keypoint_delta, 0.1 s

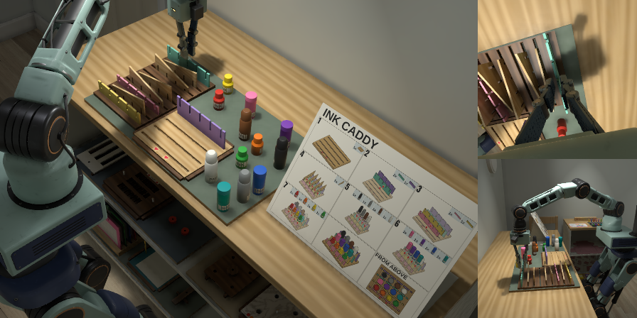R -98 1009 1427, 0 100 0, 72 0 69, 14. Base. Camera 1910, 4 71 70, 100 -5 0

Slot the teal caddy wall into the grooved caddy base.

R500506501500500498500500498 B500500500
